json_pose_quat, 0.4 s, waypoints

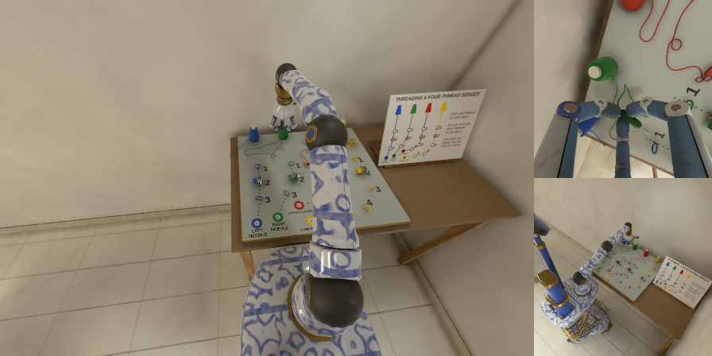R 721 -8 891, 17 -3 -98, -98 12 -17, 10, tips 0 -12 131, 12 6 132, -12 6 132. Base. Head -7 51. Camera 15 143 1430, 62 -7 -78, -11 -99 0
{"arm": {"position": [0.721, -0.008, 0.891], "rotation": [0.056, -0.658, 0.748, -0.068], "gripper": 0.010, "thumb": [0.000, -0.012, 0.131], "index": [0.012, 0.006, 0.132], "middle": [-0.012, 0.006, 0.132]}, "base": [0.000, 0.000, 0.000], "head": [-0.115, 0.897]}

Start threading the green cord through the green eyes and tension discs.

{"arm": {"position": [0.707, -0.029, 0.864], "rotation": [0.049, -0.686, 0.723, -0.055], "gripper": 0.008, "index": [0.010, 0.006, 0.131], "middle": [-0.009, 0.006, 0.131]}}
